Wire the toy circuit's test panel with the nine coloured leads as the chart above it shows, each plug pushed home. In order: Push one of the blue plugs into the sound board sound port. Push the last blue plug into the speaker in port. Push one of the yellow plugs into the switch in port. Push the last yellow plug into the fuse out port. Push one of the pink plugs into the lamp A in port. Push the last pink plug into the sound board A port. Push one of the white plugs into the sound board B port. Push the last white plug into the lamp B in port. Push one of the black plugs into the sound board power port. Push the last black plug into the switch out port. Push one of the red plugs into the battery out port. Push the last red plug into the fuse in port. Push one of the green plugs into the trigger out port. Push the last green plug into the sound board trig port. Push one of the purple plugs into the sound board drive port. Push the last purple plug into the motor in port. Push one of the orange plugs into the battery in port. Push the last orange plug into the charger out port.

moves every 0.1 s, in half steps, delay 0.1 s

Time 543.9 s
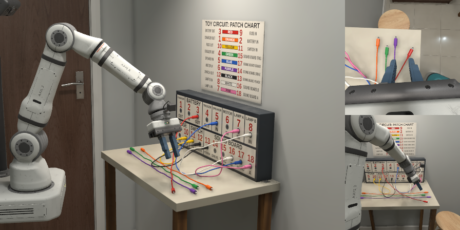C511 R504619652528587459417500444026e408518679

R494556456500528500500
R499544478500520500500
R498526490500510500500
R500510498
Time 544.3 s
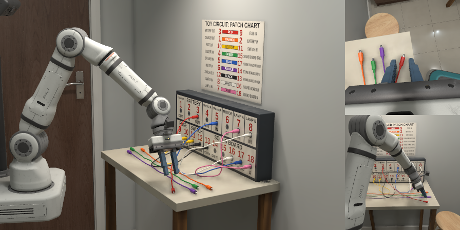C511 R503630644520587454408500460026e417522676

R500502500
hold
hold
R502516498498506500500
R506534496498510500500
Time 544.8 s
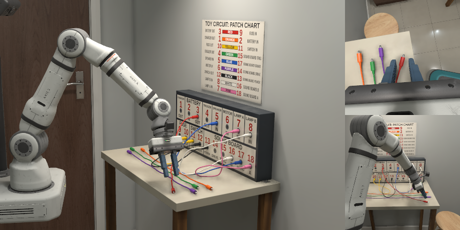C511 R503631644520587454408500461026e418523676

R508546496500510502500
R506548496500508500500
R502540498500504500500
R500530500500502500500
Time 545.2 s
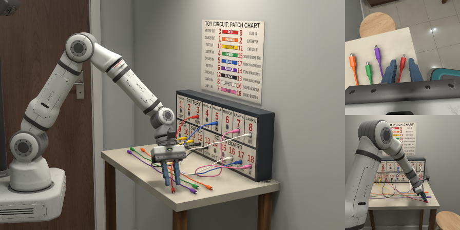C511 R505640643516586452406500467026e426527676

R498516500
R500504500
R500504500500500500474
hold
